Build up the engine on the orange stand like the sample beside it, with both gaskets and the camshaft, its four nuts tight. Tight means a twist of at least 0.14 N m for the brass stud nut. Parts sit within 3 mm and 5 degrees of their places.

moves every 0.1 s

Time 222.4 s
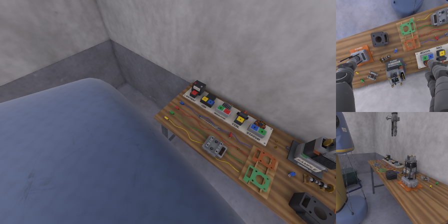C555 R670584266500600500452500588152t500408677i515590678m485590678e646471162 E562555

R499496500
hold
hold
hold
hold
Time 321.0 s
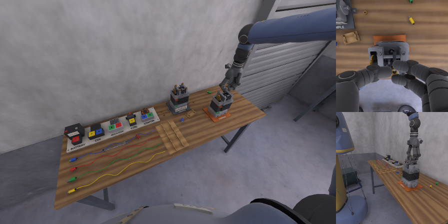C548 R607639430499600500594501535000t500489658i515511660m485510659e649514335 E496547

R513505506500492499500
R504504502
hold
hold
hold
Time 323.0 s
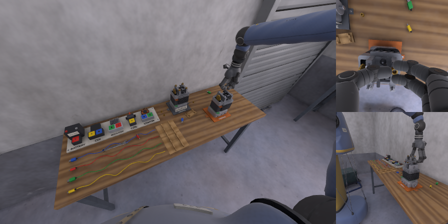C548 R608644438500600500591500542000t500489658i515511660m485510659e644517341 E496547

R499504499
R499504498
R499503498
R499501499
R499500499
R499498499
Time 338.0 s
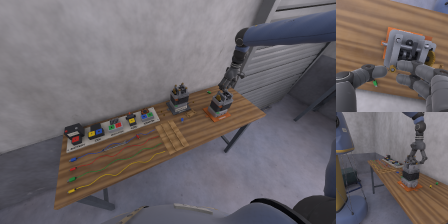C548 R609645439501600500416501446018t500479659i515519660m485520660e643518342 E496547

R498497499500451500500
R498498499500451500500e488488505
R498498499500450500500
R498497499500450500500
R498498498500451500500e486488506
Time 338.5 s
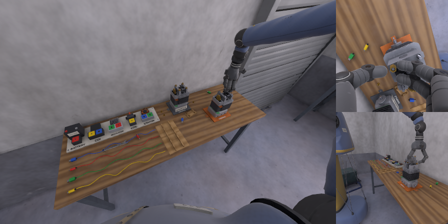C548 R608645439500600500504500400018t500479659i515519660m485520660e638510343 E496547

R499498499500452500500
R498499498500453500500e493498505
R498499498500454500500e499506503
R499500498500456500500e502510503
R499500498500462500500e507517502
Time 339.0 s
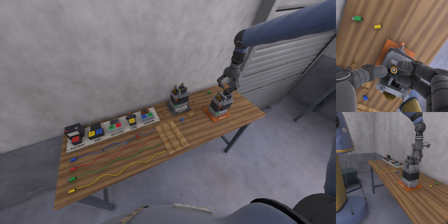C548 R608646439500600500574500433018t500479659i515519660m485520660e636507343 E496547

R499499498500472500500e508518502
R499499498500487500500
hold
hold
R498500500t500504500i500497500m500497500e499510504
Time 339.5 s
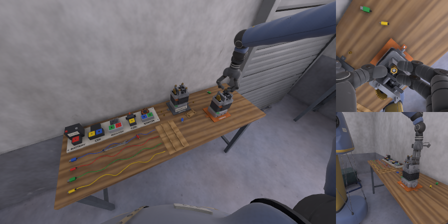C548 R608646439500600500589500454018t500479659i515519660m485520660e639511343 E496547

R498501500t500505500i500495500m500495500e500514505
R499501500t500505500i500495500m500495500
R499499499t500504500i500495500m500495500
Rt500503500i500495500m500495500
R498498498500502500500t500504500i500495500m500495500
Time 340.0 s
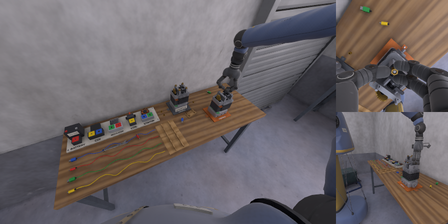C548 R608647439500600500589500454004t500486659i515512660m485512660e639513343 E496547

R499498499500515500500t500504500i500495500m500495500
R499499500500529500500t500504500i500500499m500495500
R500499500500540500500t500500499i500499499m500500499
R500498500500547499500t500501498i500498499m500499499
R500499499500550499500t500502497i500496498m500498498e503516503
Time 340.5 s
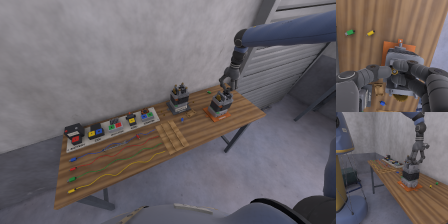C548 R608647439500600500549500413000t500488659i515510660m485510660e642519343 E496547

R500498499501550500500t500504497i500496498m500497498
R500498499501550500500
R500498498500550500500t500504498m500497499
R500498498500550500500i500497499e502514502
R499498498500549499500
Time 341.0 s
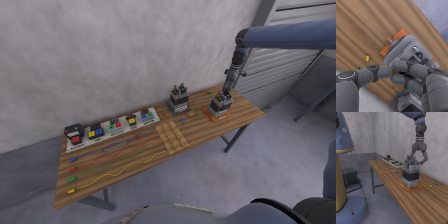C548 R609647439500600500448500415000t500488658i515509659m485508659e646526341 E496547

R499497497500548499500i500497499m500498499
R499498497500548500500
R499498497500548500500e502513501
R498498497500548499500
R498498497501548499500
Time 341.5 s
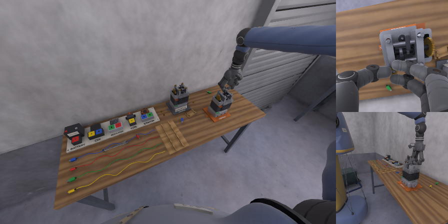C548 R610647439500600500401500490000t500488658i515508660m485507659e649532341 E496547

R497498497501548499500e502511500
R497498497500548500500
R496498497500547500500
R496498498500548500500
R496498498500548499500e499509502
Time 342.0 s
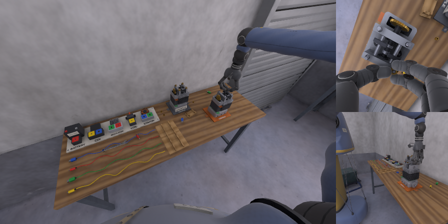C548 R610647438500600500425500567000t500488658i515508660m485507659e651538340 E496547

R495498498501548499500e498508503
R495498498501548499500e499509502
R495498499500548500500e498511503
R495498499500547500500e498511503
R495498500501548500500e498510503
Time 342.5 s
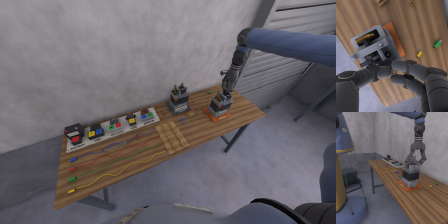C548 R609647437500600500517500598000t500488658i515508660m485507659e652542340 E496547

R495498500501546499500e496504504
R496498500500540499500e493491505
R496498501500530500500e493485504
R497497501500515500500e495491503
R497497500500504500500
